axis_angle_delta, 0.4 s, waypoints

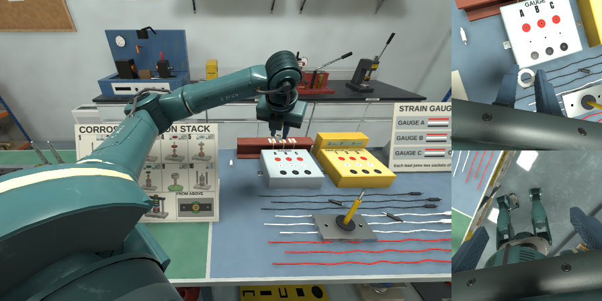R 335 -111 449, 0 0 -100, 0 -100 0, 110. L 540 275 246, 46 14 -87, 28 -96 -1, 22. Base. Head 44 34. Camera 93 61 503, 60 57 -56, 69 -72 0

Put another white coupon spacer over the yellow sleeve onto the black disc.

right position: 0.0 0.0 0.0
left position: 1.5 -15.6 -3.3; rotation: 0.01 -0.43 -0.90 1.8; gripper: 1.4
base: 0.0 0.0 0.0
